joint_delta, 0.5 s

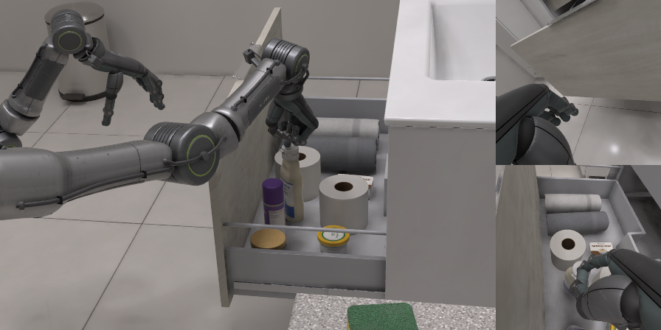R joints 72 -2 38 22 -87 18, 802 42 222, -41 20 -89, 90 21 -37, 0, tips 39 93 113, 34 131 144, 6 48 76, -12 45 70, -26 44 65. L joints 31 32 121 30 -110 24, 623 338 260, 0 0 -100, -100 0 0, 114, tips 18 13 147, 25 -124 148, 5 -124 149, -15 -125 145, -33 -123 122. Torso joints 385. Camera -63 -1275 1062, 45 75 -49, 83 -55 -7

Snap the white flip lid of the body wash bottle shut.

R472493519490501498500t500500500i500499500m500500500r500500500l500500500 L500499496499502498500
